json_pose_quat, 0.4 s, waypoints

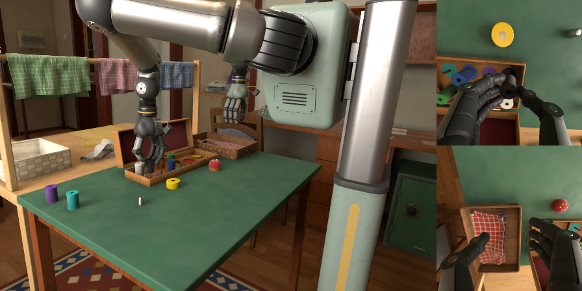R 401 -269 170, -1 1 -100, 1 100 1, 69, tips 0 -44 145, 23 43 146, 0 43 147, -23 43 146. L 503 147 77, 1 -1 -100, 9 100 -1, 25, tips 0 21 145, 23 -15 146, 0 -22 147, -23 -17 146. Base. Camera -148 809 389, 49 -83 -27, -85 -52 4
{"right": {"position": [0.401, -0.269, 0.170], "rotation": [0.005, -0.004, -1.000, -0.003], "gripper": 0.069, "thumb": [0.000, -0.044, 0.145], "index": [0.023, 0.043, 0.146], "middle": [0.000, 0.043, 0.147], "ring": [-0.023, 0.043, 0.146]}, "left": {"position": [0.503, 0.147, 0.077], "rotation": [0.007, 0.043, 0.999, -0.007], "gripper": 0.025, "thumb": [0.000, 0.021, 0.145], "index": [0.023, -0.015, 0.146], "middle": [0.000, -0.022, 0.147], "ring": [-0.023, -0.017, 0.146]}, "base": [0.000, 0.000, 0.000]}

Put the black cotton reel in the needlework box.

{"right": {"position": [0.401, -0.268, 0.170], "gripper": 0.070}, "left": {"position": [0.503, 0.146, 0.063], "rotation": [0.008, 0.043, 0.999, -0.008], "gripper": 0.010, "thumb": [0.000, 0.016, 0.144], "index": [0.023, -0.015, 0.145], "middle": [0.000, -0.014, 0.145]}}
